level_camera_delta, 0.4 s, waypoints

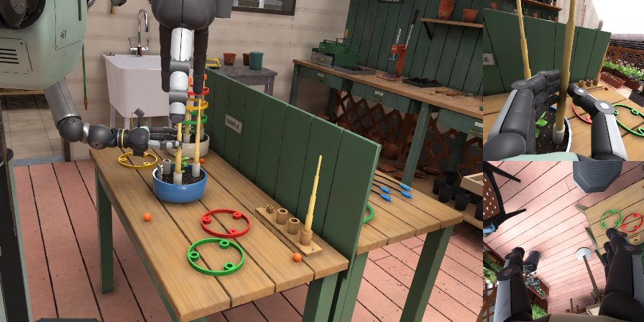R -69 125 524, 0 100 0, -10 0 100, 126, tips 0 -75 145, 23 74 147, 0 74 147, -23 74 147. L -162 435 1178, 100 1 9, 9 -2 -100, 9, tips 0 14 145, 23 -12 147, 0 -13 147, -23 -13 146. Base. Camera 1363, 4 38 93, 100 -10 0

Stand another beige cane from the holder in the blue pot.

R500500500500500500500 L500511500501500501491t500488494i500508497m500508497r500505497 B500500500
